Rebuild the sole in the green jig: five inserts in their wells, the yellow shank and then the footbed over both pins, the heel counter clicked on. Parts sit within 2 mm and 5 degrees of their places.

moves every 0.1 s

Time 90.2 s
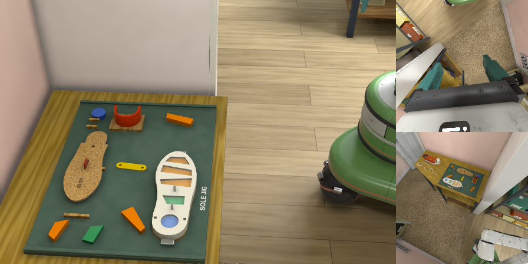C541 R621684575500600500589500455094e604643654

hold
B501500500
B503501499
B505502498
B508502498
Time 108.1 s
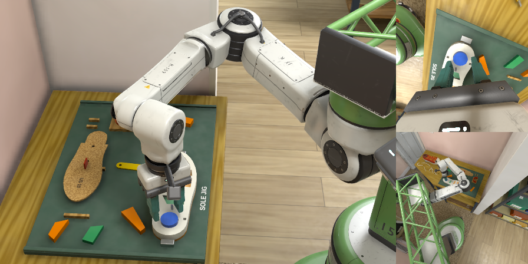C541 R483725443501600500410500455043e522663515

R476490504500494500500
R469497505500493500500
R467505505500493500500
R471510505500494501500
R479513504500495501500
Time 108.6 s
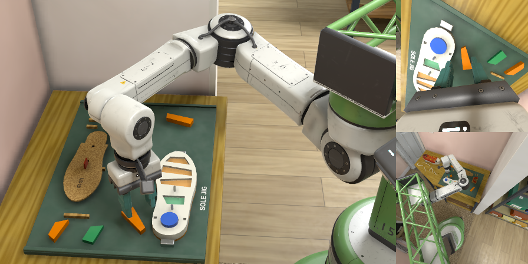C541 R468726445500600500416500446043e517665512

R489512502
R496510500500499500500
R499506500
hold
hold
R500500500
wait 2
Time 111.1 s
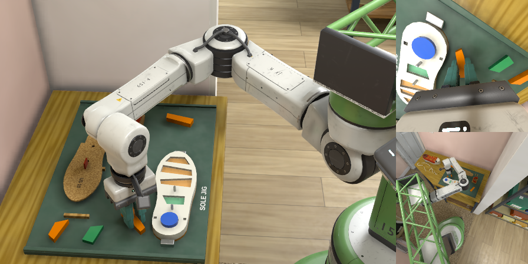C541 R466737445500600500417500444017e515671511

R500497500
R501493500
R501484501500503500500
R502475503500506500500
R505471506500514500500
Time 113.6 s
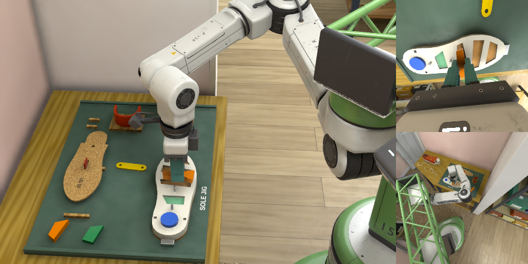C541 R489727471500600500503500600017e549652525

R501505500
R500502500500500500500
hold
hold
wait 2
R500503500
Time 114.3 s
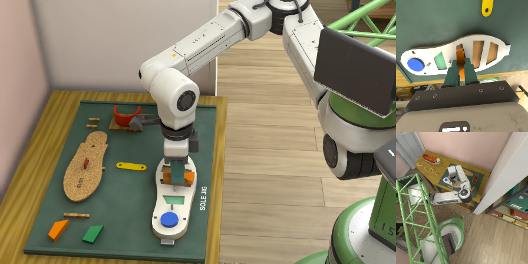C541 R489729471500600500503500600017e549653526

R501506500
R500506500
R499504500
R497503500
R496502500
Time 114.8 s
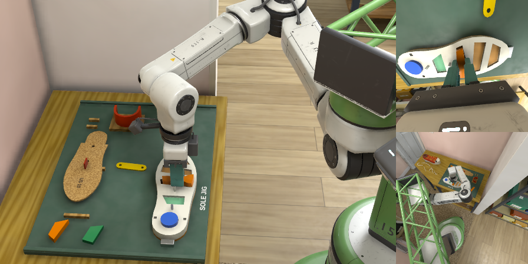C541 R488731471500600500503500600017e548654526

R494500501
R493500501
R494500501
R496500500
R498501500
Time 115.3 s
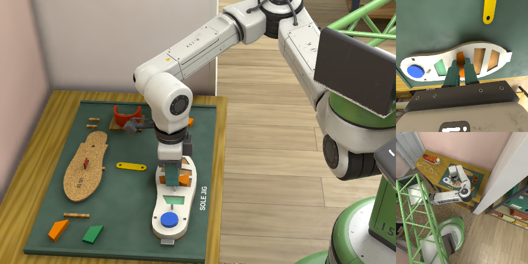C541 R486732471500600500503500600017e546655525

R500502500
R503501500
R505500500
R505500500
R505500500500500500512
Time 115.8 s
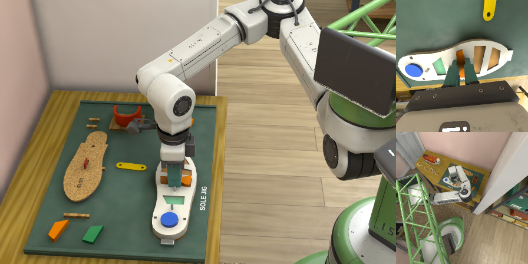C541 R487732471499600500503500600017e547655526

R504500500
hold
hold
hold
hold
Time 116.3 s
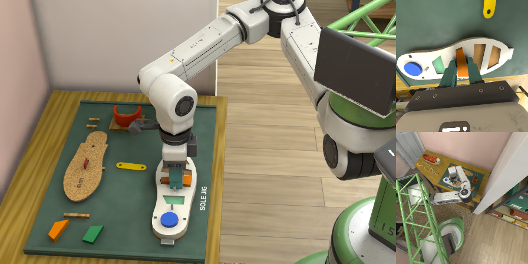C541 R488732471499600500503500600028e547655526

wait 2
R500497500
R500493500500500500514
R499485499500499500500
R496479498500497500500
R488480494500493500500
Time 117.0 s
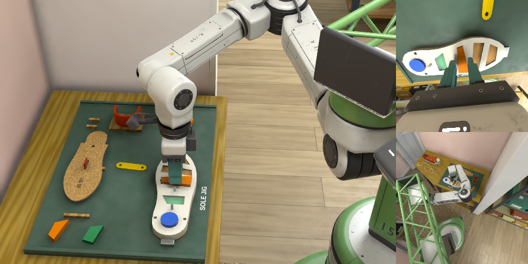C541 R487727471500600500502500600031e548652525

R479487489500488500500
R468494483500481500500
R459498478500475500500
R453500476500472500500
R451500475500471501500
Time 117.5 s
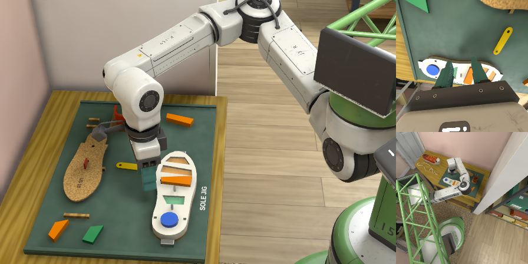C541 R470723462500600500466500594042e530654518

R451501474500471501500
R451502474500470501500
R450504474500470500500
R450507475500470501500
R452510475500471501500
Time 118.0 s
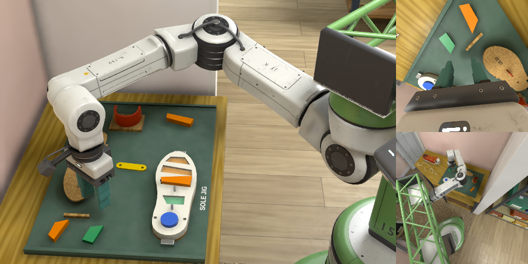C541 R443725449501600499422501563042e507662501

R455511477500473501500
R462511480500477501500
R471511486501483501500
R483509492501490501500
R491506496500495501500
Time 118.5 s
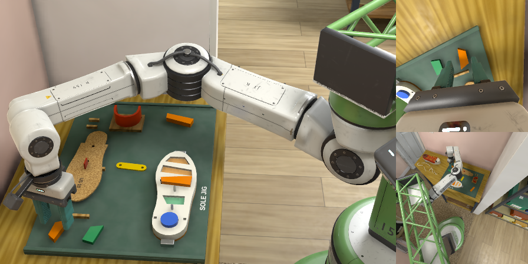C541 R426731439501600500405501531042e494668485

R497503499
hold
hold
hold
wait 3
R500501501
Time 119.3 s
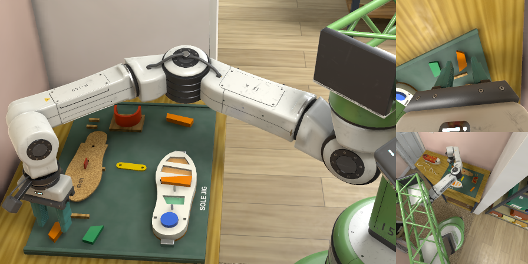C541 R425732439500600500405500530042e494669485

R500503501
R500508501
R500511500500500500476
R501510500
R500507500
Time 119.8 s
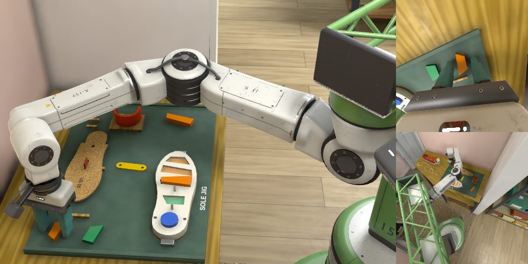C541 R425736439500600500405500530042e494671485

R500503500
hold
hold
hold
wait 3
R500498500
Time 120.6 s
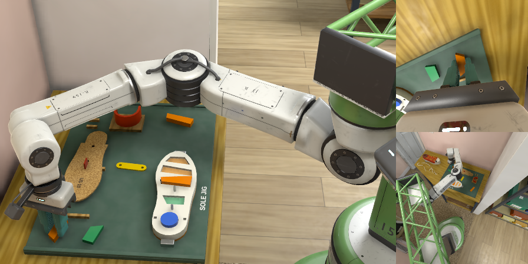C541 R425736439500600500405500530019e494671485

R501494501
R503485503500502500500
R507477506500504500500
R515474511500509500500
R524477518500515500500
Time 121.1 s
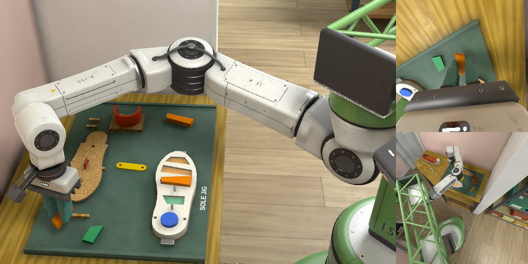C541 R428728442500600500407500536019e497666489

R532484526500520500500
R538492530500524500500
R541497533500526499500
R542499533499527499500
R543500534499527499500
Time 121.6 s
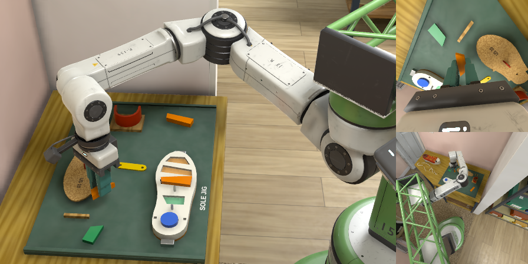C541 R450724459499600499434500575019e514660508

R543500534500527499500
R542500534500527500500
R542500533500527500500
R543500534500526499500
R542500533500526499500
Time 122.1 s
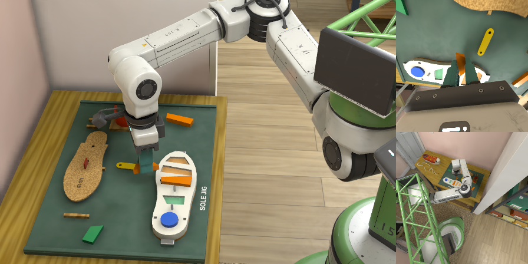C541 R470724475499600500472500596019e538655522

R541502532500526499500
R538505530500524500500
R531507524500519500500
R523508518500514499500
R513507510500508499500
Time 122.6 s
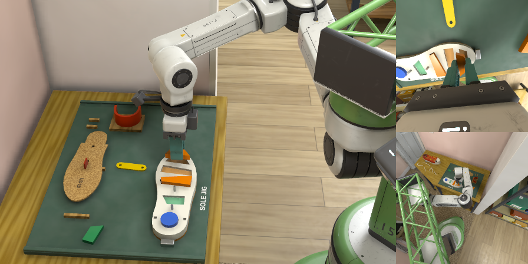C541 R489727489500600500512500599019e559653528

R506506505500504500500
R502504502
hold
hold
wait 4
R500503500
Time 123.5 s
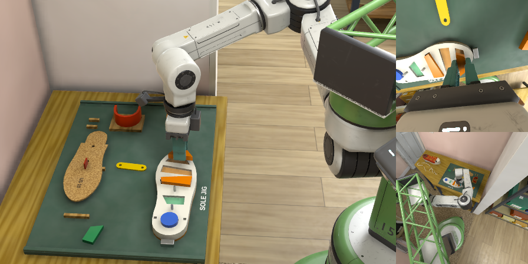C541 R490729490499600500514500599019e561654529

R500506500
R500506499
R499505499
R497503500
R495501501
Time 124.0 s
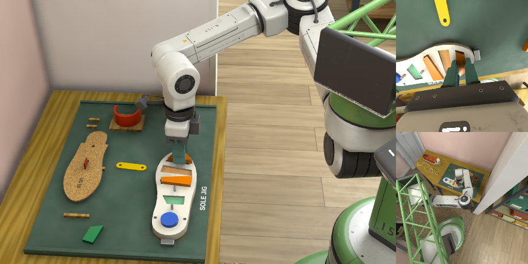C541 R489731489499600500514500599019e560655529

R494500501
R493500500
R494500500
R496501500
hold
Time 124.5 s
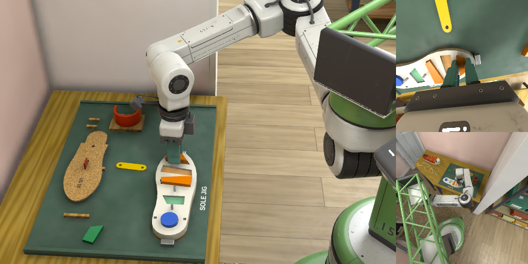C541 R486732490500600500514500599019e558656529

R500502500
R502502500
R504501500
R506500500e504503501
R506500499500500500512
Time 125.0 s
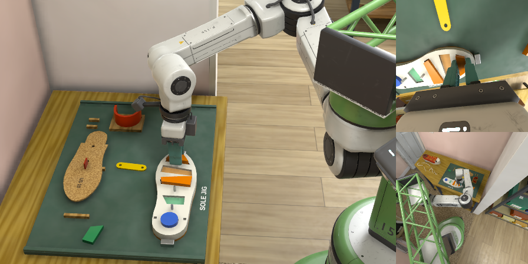C541 R487732490499600500514500599019e559656529

hold
hold
hold
hold
hold
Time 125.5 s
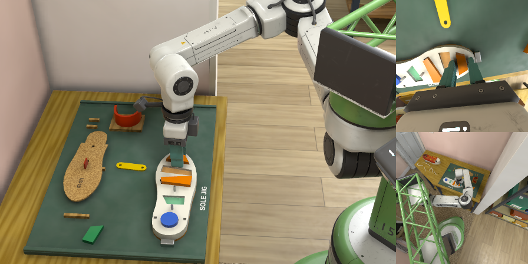C541 R489732489499600500514500599031e559657529

hold
hold
R500496500
R500492501500500500511
R500486505500501500500
R500482512500502500500
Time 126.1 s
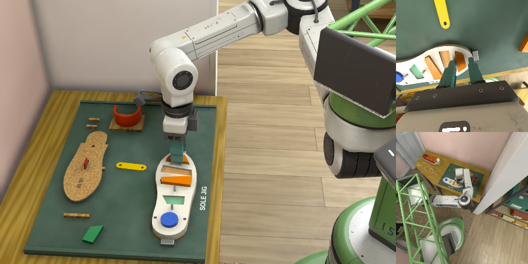C541 R489728491499600500515500599031e560655529

R500485524500504500500
R500492535500506500500
R499499546500507500500
R499502553500508500500
R499505556500509500500
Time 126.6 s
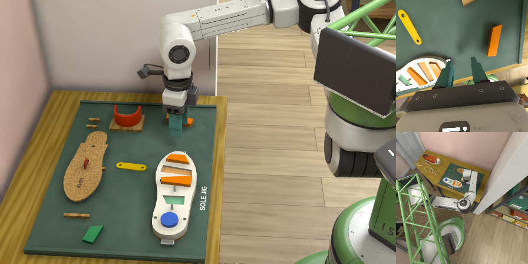C541 R488726513500600500526500597042e568655530

R499507554500509500500
R500509546500507500500
R500510535501505500500
R500509521501503500500
R499507510501502500500
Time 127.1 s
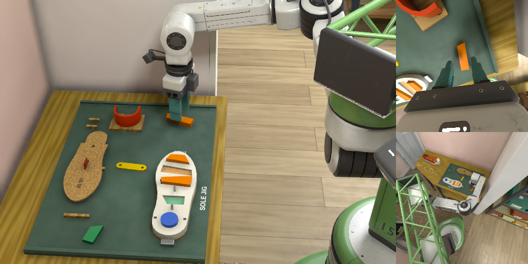C541 R489730531500600500536500593042e571660531

R500504504
hold
R500500500
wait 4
R500501500
R500504500
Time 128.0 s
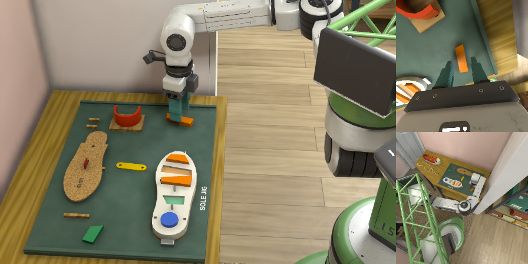C541 R488732532500600500536500593042e571661532

R500508499
R500511499500500500476
R500511500
R501508500
R501504500
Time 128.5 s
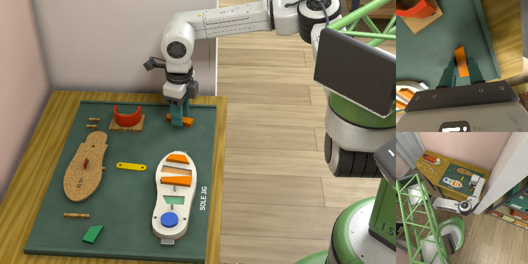C541 R489736532500600500536500593027e570663532

hold
hold
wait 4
R500499499500499500500
R499497498500496500500
R499493495500489500500
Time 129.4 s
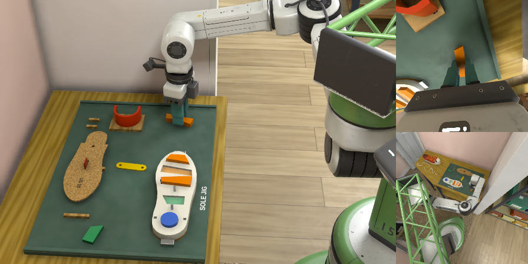C541 R488736531500600500532500595018e570663532

R499488491500482500500
R500483486500475500500
R499480482500469500500
R499481480500465500500
R499483480500463500500
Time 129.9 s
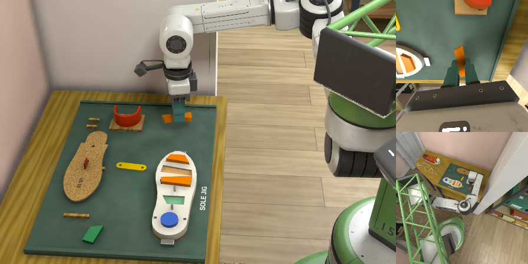C541 R488727523500600500481500598018e570660531

R499487480500463500500
R499492480500463500500
R499496480500464500500
R499499480500464500500
R499500480500464500500
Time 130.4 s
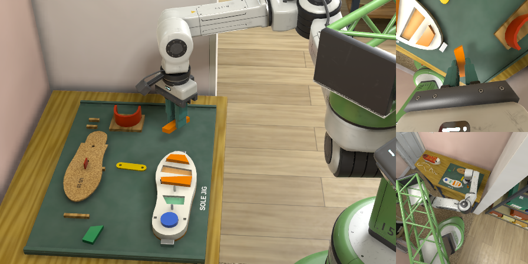C541 R487724512499600500424500565018e568659531

R499500481500463500500
R499500481500463500500
R499500480500464499500
R499499480500464500500
R499499480500463500500
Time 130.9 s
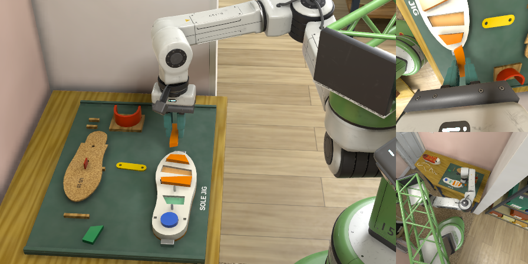C541 R486724503500600500401500511018e564662531

R499500480500463500500
R498500480500463500500
R499500480500464500500
R499500480500464500500
R499500480500464500500
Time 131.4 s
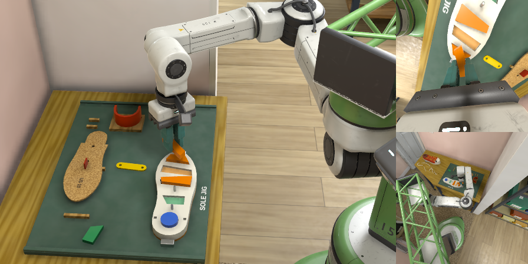C541 R486724491500600500419500442018e559664531

R499499481500463500500
R499499481500464500500
R499500481500466500500
R499502484500471500500
R499505488500478500500
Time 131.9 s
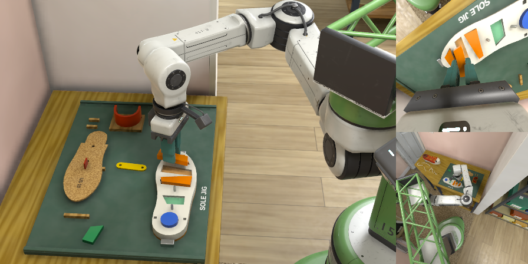C541 R485724483500600500462500408018e553666530

R500508493500486500500
R500511496500493500500
R500509499
R500505499
R500502500500500500500
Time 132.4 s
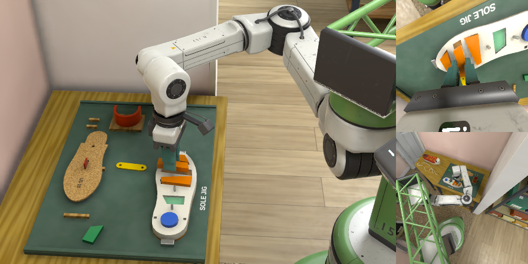C541 R485729481500600500474500403018e551669530

hold
hold
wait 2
R500503500
R501506501
R501506500
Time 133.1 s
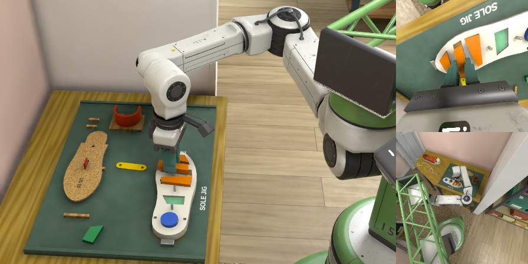C541 R485730481500600500475500403018e551670530

R501504500
R502503499
R505502499
R507500499
R507500499
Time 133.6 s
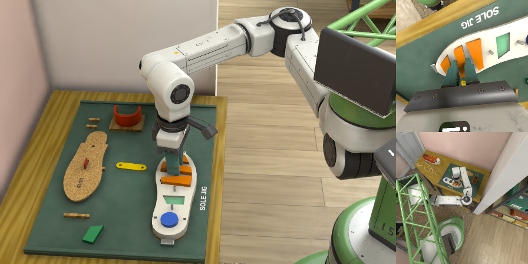C541 R487732481500600500475500403018e553671530

R506500499
R504500499
R502501500
R500502500
R498502501
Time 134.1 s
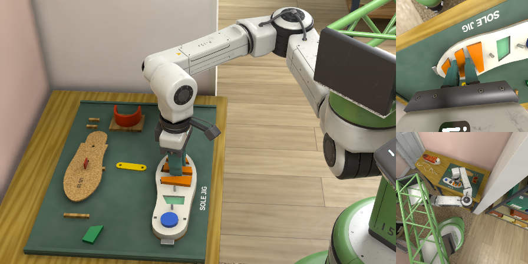C541 R488732480500600500475500403018e554671531

R496501501
R495500501
R495500501500500500508
R496500501
hold
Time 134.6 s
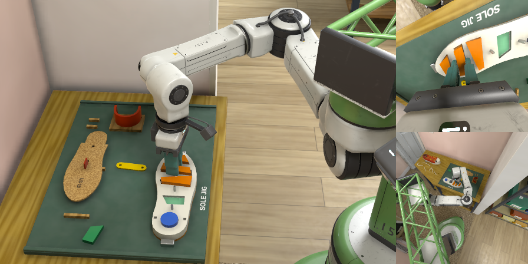C541 R486732481501600500475500403018e552671530

hold
hold
hold
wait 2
R500496500
R500492499500500500518
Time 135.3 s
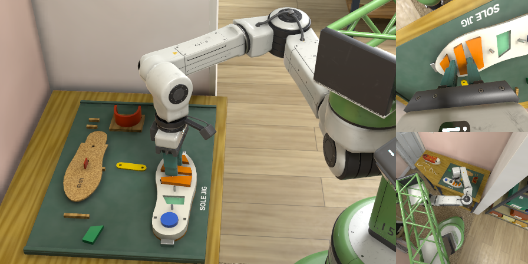C541 R486731481500600500475500403026e552671530

R498484497500503500500
R494479493500507500500
R487481486500515500500
R480488479500523500500
R474494472500530500500
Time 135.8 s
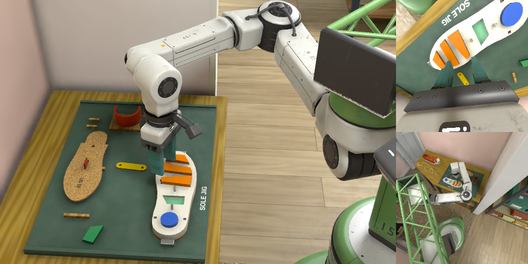C541 R481724475500600500455500410044e545665527

R471498468500534500500
R469500465500536500500
R468500466500537500500
R468501466499538500500
R468503466499537500500
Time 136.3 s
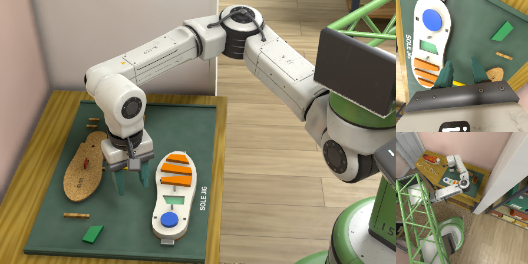C541 R463724456501600500408501462044e523662516

R468505465500537500500
R469507466500537501500
R471510468500535501500
R473512471500532501500
R479512477500525500500
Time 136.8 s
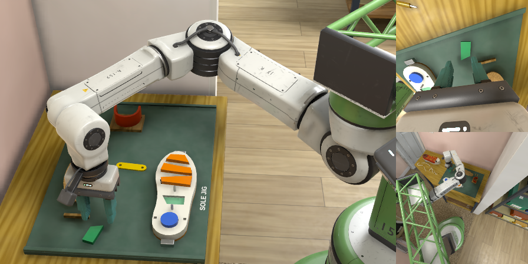C541 R447729440500600500403500522044e506663500

R486511484500517500500
R492509492500509501500
R497507497
R499504500500501500500
hold
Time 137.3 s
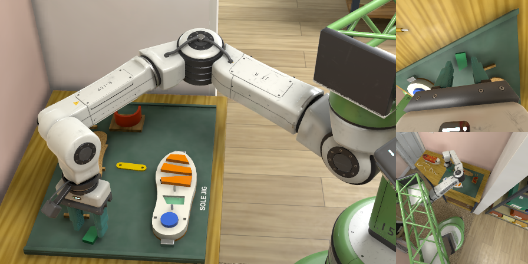C541 R444733437500600500406500534044e502665496

hold
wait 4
R501501500500499500500
R501503500
R501506500
R500508500500501500476
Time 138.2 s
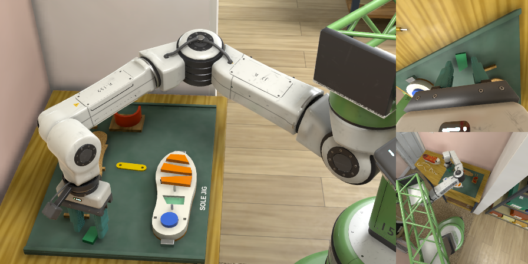C541 R444733437500600500406500533044e502666496

R500508500
R500506500
R500503500
hold
hold
